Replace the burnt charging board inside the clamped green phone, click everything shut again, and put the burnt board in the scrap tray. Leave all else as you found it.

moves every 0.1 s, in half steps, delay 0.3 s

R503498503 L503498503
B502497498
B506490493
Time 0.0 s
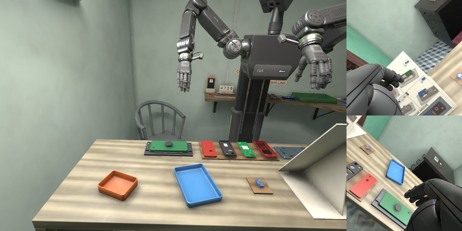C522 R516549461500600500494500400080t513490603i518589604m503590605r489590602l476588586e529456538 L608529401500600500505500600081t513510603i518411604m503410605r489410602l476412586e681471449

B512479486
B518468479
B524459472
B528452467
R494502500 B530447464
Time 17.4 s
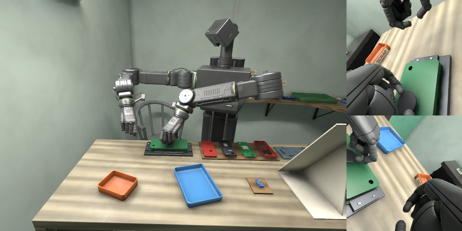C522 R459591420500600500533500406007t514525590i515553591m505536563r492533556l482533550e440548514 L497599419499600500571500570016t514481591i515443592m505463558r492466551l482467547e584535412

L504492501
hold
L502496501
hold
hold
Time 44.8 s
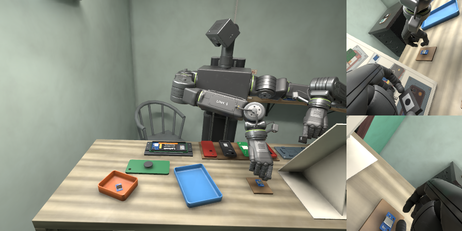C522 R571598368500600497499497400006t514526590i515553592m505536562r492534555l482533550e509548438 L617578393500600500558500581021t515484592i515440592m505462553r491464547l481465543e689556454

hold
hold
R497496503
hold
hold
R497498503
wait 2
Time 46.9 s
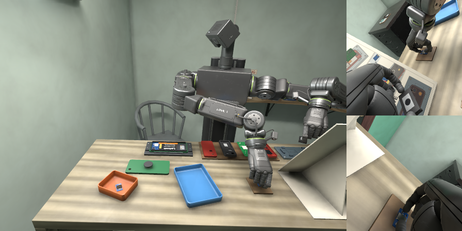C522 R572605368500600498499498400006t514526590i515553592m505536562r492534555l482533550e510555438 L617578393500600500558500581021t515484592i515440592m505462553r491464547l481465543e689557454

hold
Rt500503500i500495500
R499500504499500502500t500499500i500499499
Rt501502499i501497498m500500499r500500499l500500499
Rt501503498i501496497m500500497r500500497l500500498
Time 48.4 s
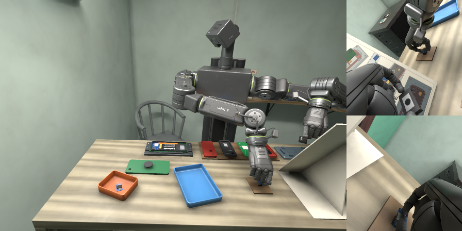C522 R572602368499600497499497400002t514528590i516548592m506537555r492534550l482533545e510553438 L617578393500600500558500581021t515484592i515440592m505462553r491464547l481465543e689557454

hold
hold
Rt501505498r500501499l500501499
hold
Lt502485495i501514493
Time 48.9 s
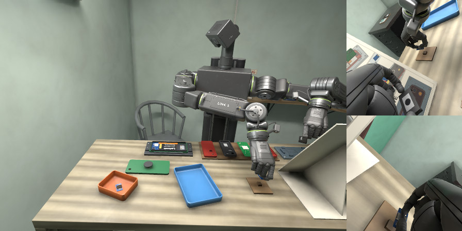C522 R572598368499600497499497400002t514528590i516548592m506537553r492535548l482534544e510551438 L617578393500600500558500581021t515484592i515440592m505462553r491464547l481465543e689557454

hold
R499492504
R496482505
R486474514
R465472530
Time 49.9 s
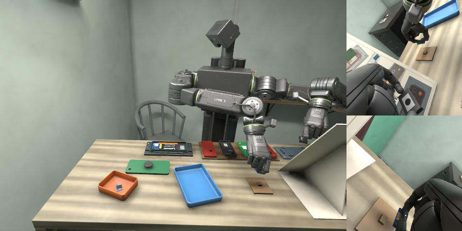C522 R567593373500600497499497400002t515528590i516548592m506538553r492536547l482535543e500546440 L617578393500600500558500581021t516485592i514440592m505462553r491464547l481465543e689556454

R390500593502504501500e393452562
R390500593
R392500594504504500500
R392500594
R392500594503504499500e402500591
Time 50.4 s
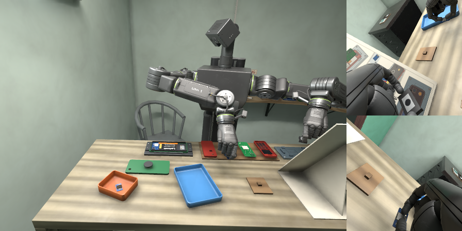C522 R546593390500600496496496400002t515528590i516548592m506538553r492536547l482535543e477535451 L617578393500600500558500581021t515485592i514440592m505462553r491464547l481465543e689556454

R392500594e404500603
R392500594503504499500e408500615 Lt500484494
R402510585
R418526570
R443538549502502501500
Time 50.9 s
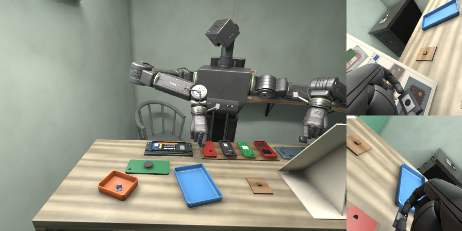C522 R524593408501600496494496400002t515528590i516548592m506538553r492536547l482535543e456535470 L617578393500600500558500581021t515485592i514440592m505462553r491464547l481465543e689556454

R468540529
R488532515
hold
Lt499485494
R499502502
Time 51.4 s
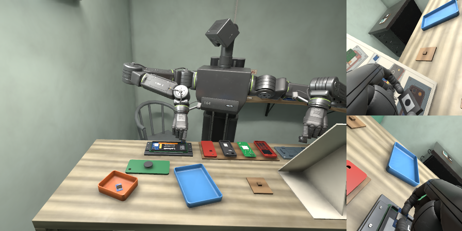C522 R511598419501600497493497400002t515528590i516548592m506538553r492536547l482535543e448540482 L617578393500600500558500581021t515485592i514440592m505462553r491464547l481465543e689556454

Rt501506497i500496498
hold
hold
hold
hold
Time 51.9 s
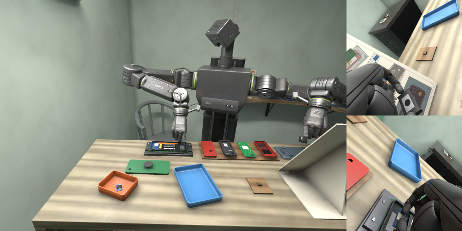C522 R511600420501600497493497400002t515528590i515548592m506538553r492536547l482535543e448541482 L617578393500600500558500581021t514485592i514440592m505462553r491464547l481465543e689556454

R502500501
hold
hold
hold
hold
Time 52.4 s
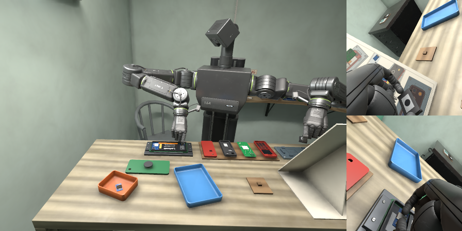C522 R511600419501600497493497400002t515528590i515548592m506538553r492536547l482535543e448541482 L617578393500600500558500581021t514485592i514440592m505462553r491464547l481465543e689556454

R499502504499498497500
R499504504498496495500
R497510503497490490500
R497514503499488487500
R497516503498490489500
R499516504499494491500
R499516502
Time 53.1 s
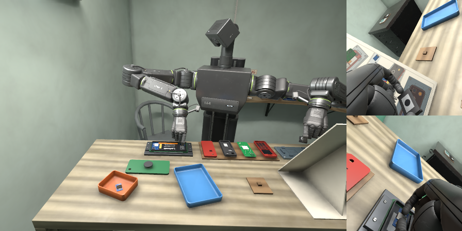C522 R511601419504600497496497400002t515528590i515548592m506538553r492536547l482535543e447542485 L617578393500600500558500581021t514485592i514440592m505462553r491464547l481465543e689556454

R499516502
hold
hold
hold
R501500503
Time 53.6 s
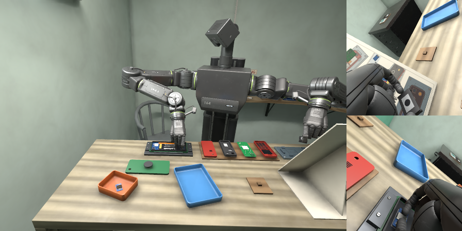C522 R511605419509600497499497400002t515528590i515548592m506538553r492536547l482535543e446545486 L617578393500600500558500581021t514485592i514440592m505462553r491464547l481465543e689556454

hold
hold
Rt500503499i500498499 L490500505500498500500
R499498502t501500500i500499500 L476502508500496500500
R499490502t500499500i500501500 L449506515502492501500
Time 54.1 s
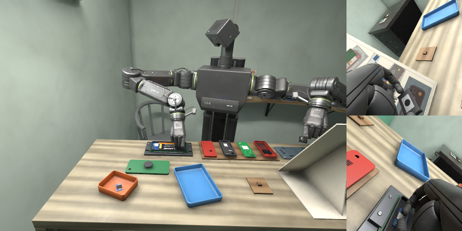C522 R511605419509600496499497400002t515528590i515548592m506538553r492536547l482535543e446545486 L617578393500600500558500581021t514485592i514440592m505462553r491464547l481465543e689556454

R499478502t500498500i500502500 L426510521502488501500
R495456502t500497500i500503500e501472509 L398512528501484503500
R487438501500498500500t500499500i500503500m500499504r500500501l500499503 L379516532501482503500
R456438503499492502500m500500505r500498505 L369516536501480503500e419396391
R422448503500484504500m500500505r500499504l501498505 L364518537501478503500e394390383
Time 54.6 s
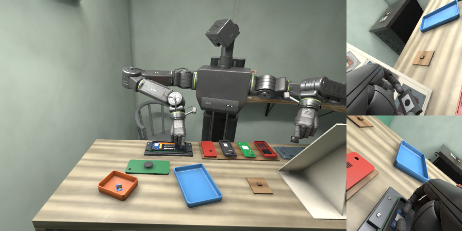C522 R511602419509600496499497400005t515526590i515550592m506538553r492536547l482535543e446544487 L606580396500600501553499585021t514485592i514440592m505462553r491464547l481465543e686549447

R392468502500478506500m500500505l500500503 L362516538501478503500e370392385
R375482502502476507500r500500502l500500502 L362518538500478504500e348406392
R371492501502474507500m500500503l500500501 L360518537502478505500e330410406
R369496502502474507500r500500502l500500501 L362518538502478505500e316414427
R371498501500474506500 L363518536502478505500t499485494i502513495e304414452
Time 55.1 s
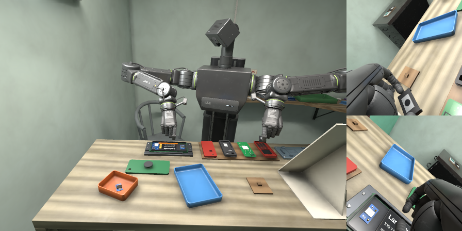C522 R496593419506600498509497400006t515526590i515552592m506537561r492535552l482534548e442540501 L579583402499600502540499592021t514485592i514440592m505462553r491464547l481465543e665528424

R373498502500476506500r500500502l500500501 L364518537501478503500e300420476
R385498504500478506500r500499502l501499501 L364518537501478503500e303436496
R401498503500480506500l501499501 L366518537501478503500e317474498
R426498502500484506500 L366518537500478504500e331504501
R452496501 L367518536500478504500
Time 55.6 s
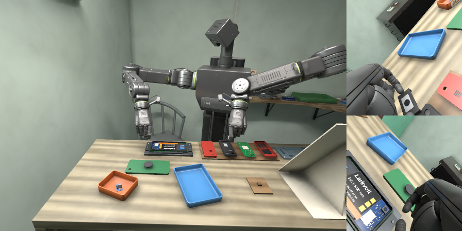C522 R470593419503600499526499403006t515526590i515552592m506537562r492534555l482533549e440544513 L551587409497600503525498597021t513484592i514439592m505462553r491464547l481465543e626511414

R477496500 L367518536502478505500
R491496501499498502500 L369520536502480505500
L386528532501482503500e382558513
L409536526501486503500e406572505
L445540516e442568495
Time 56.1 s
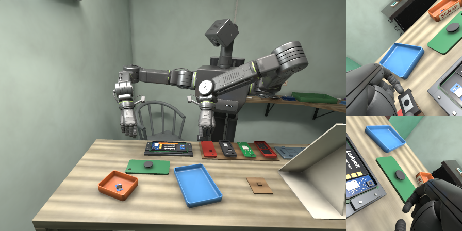C522 R459593420501600500533499406006t515526590i515552592m506537562r492534555l482533550e440545515 L523591416495600503510497599021t513484591i514439592m505462553r491464547l481465543e593514416

L476536506e471550493
L495524502
R504498501
hold
hold
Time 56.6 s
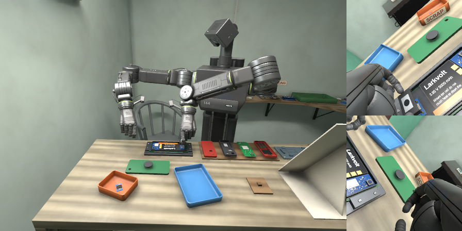C522 R459593419500600499533499406006t515526590i515552592m506537562r492534555l482533550e440545515 L511598419494600504504496600021t513484591i514439592m505462553r491464547l481465543e581525417

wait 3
R504498501
R506498500 L506500500
hold
hold
R504498501
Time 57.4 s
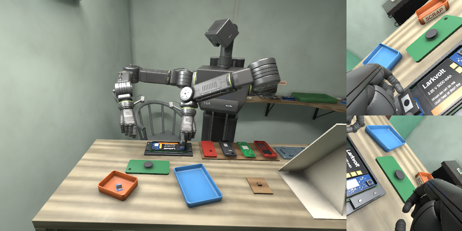C522 R459593420500600499533499406006t515526590i515552592m506537562r492534555l482533550e440545515 L511599419494600504504497600021t513484591i514439592m505462553r491464547l481465543e581525417

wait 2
L504504501497496501500
L503510503497494501500t502486495i503514494
L503516503496490500500e481502510
L501518503496490500500e479502511
L501520503
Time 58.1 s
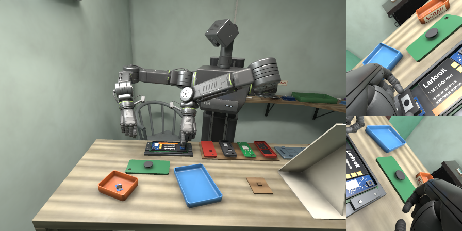C522 R459593419500600499533499406006t515526590i515552592m506537562r492534555l482533550e440545515 L512600419494600503503497600021t513484591i514439592m505462553r491464547l481465543e580525417

L501518503
L504516501
L504514501
L504512501
L502514501
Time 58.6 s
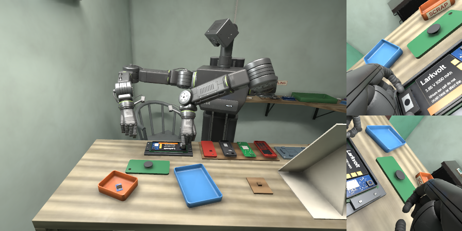C522 R459593419500600499533499406006t515526590i515552592m506537562r492534555l482533550e440545515 L511603420493600501498499600021t513484591i515439593m505462553r491464547l481465543e577526418

L502518501
L502520501
L502522501
L502524501e495520496
L502526501e493524495
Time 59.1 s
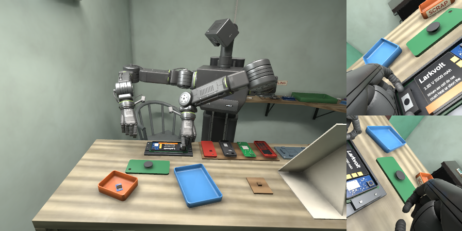C522 R460593420500600499533499406006t515526590i515552592m506537562r492534555l482533550e440544514 L512604420493600500498500600021t514484590i515439591m505462553r491464547l481465543e577527418

L502528501
hold
L502526501
L502518501
L502510501
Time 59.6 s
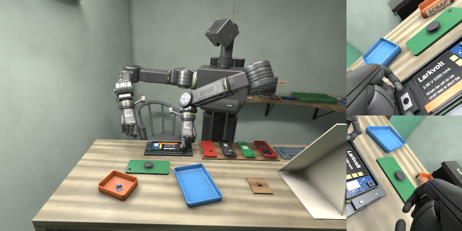C522 R460593420500600499533499406006t515526590i515552592m506537562r492534555l482533550e440544514 L512605420493600500498500600021t514484589i515438590m505462553r491464547l481465543e577528417

L502502501
L502496501
L502492501
L502492501e498490506
hold
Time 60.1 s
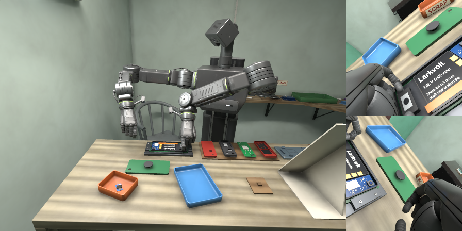C522 R459593419500600499533499406006t515526590i515552592m506537562r492534555l482533550e440544514 L512605420493600501498499600021t513484590i515439591m505462553r491464547l481465543e577528417

hold
hold
hold
Lt501492498i501508498
Lt500500499i500501500
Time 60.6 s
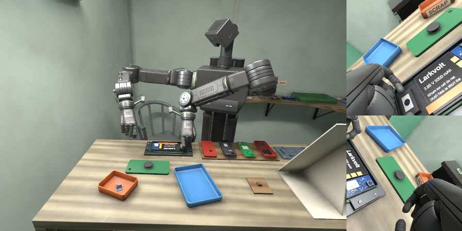C522 R459593419500600499533499406006t515526590i515552592m506537562r492534555l482533550e440545515 L512604419493600501498499600021t513484592i515439592m505462553r491464547l481465543e577527418

Lt500501500i500499500
Lt500502500i500498500
Lt500503500i500497499
Lt500503499i499495499m500501504r500500501l500500501
Lm500502506r500502505l501502503
Li499497500m500501507r500501504l501503504
Li499499500m500500505r500502504l501501504
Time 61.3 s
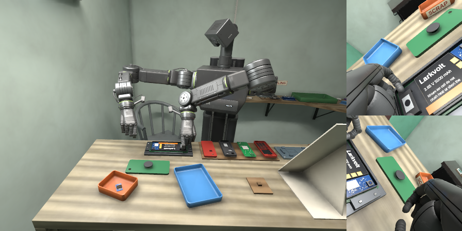C522 R459593419500600499533499406006t515526590i515552592m506537562r492534555l482533550e440545515 L511604420493600501498499600025t513487591i515437592m505462553r491464547l481465543e577526418

Lt500499500m500499504r500502503
L504492501r500501503l500500502
L503482503
L499464497l500500501
L491444490500504500500r500499501l500500501
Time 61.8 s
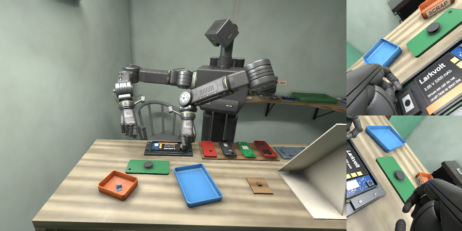C522 R459593419500600499533499406006t515526590i515552592m506537562r492534555l482533550e440545515 L512604420493600501498499600027t513488590i513434592m505464562r491467553l482467548e577526418

L476438478500514500500
L462450464499528497500e512502492
L447470452499540497500r500500501e510534480
L441486441497548497500e506562472
L434494437496550499500e502576473
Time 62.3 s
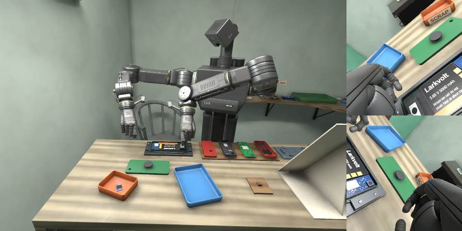C522 R459593419500600499533499406006t515526590i515552592m506537562r492534555l482533550e440545515 L509595417494600501502499600026t513487590i513434592m505463562r492466555l482467550e580523418

L433498434496550499500e495578479
L433500434496550499500e488574487
L433500434496550499500e481572495
L431500433496550499500
L431500433496550499500e465556514
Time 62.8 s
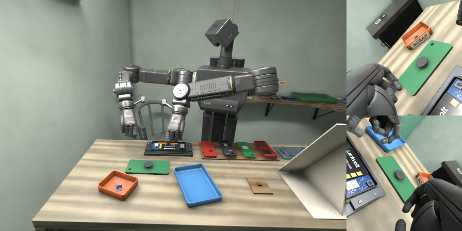C522 R459593419500600499533499406006t515526590i515552592m506537562r492534555l482533550e440545515 L496593406497600502534500594026t513487590i513434592m505463562r492466556l482467550e580536414

L437508440496548499500e458554521
L447518448498540499500e459552525
L463530463497530501500
L480534480
L494530493
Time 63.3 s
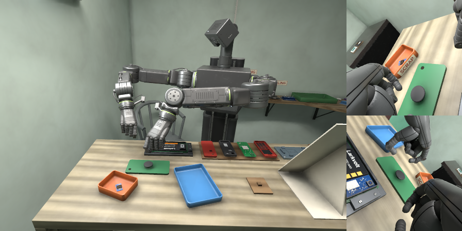C522 R459593419500600499533499406006t515526590i515552592m506537562r492534555l482533550e440545515 L482593393500600501564499577026t513487590i513434592m505463562r492466556l482467550e573547416

L500518500
hold
hold
hold
hold
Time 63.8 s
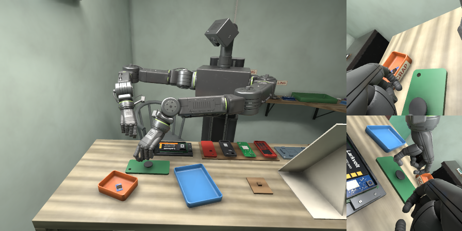C522 R459593419500600499533499406006t515526590i515552592m506537562r492534555l482533550e440544515 L478599389500600500571500570026t513487590i513434592m505463562r492466556l482467550e571551418

L504508501
L504518501500502500500
L506530502
L503534503500504500500
L503532503
L503526503
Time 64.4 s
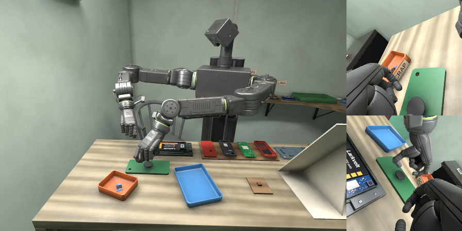C522 R459593419500600499533499406006t515526590i515552592m506537562r492534555l482533550e440544515 L478601389500600500571500570026t513487590i513434592m505463562r492466556l482467550e571552418

L504518501
L504508501
hold
hold
hold
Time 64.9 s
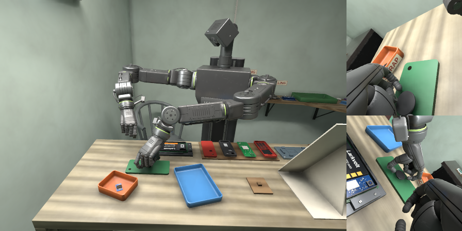C522 R459593419500600499533499406006t515526590i515552592m506537562r492534555l482533550e440544515 L478607389500600500572500569026t513487590i513434592m505463562r492466556l482467550e570555418

Lt500495500i500505500
hold
Li500505500
Li501505500
Li501505500
Lt500502500i500502499
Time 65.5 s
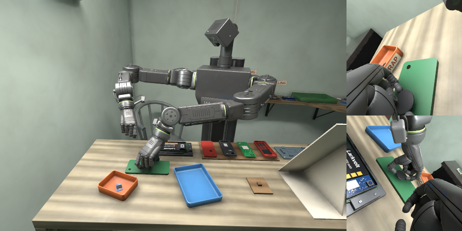C522 R459593419500600499533499406006t515526590i515552592m506537562r492534555l482533550e440544515 L478607389500600500572500569020t513483591i514438592m505463562r492466556l482467550e570555418

Lt501496499i501505498m500500498r500500498l501500499
Lt501490497i501509496m500500497l501500498
Lt501489497i502509496r500500497
Lt501487497i502512496m500500497l501500498
Lt501488497r500500498l501500498
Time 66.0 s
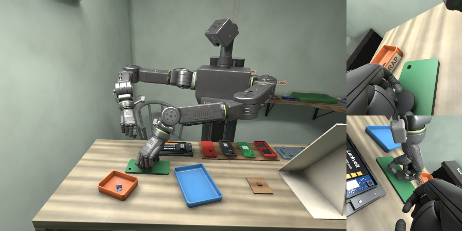C522 R459593419500600499533499406006t515526590i515552592m506537562r492534555l482533550e440544515 L478607389500600500572500569018t514483590i514442591m505463561r492466554l482467549e570555418

Lm500500497r500500498
L504496501t501488496r500500498l500500498
L504494501
L504492501m500500498r500500498l500500498
L504488501
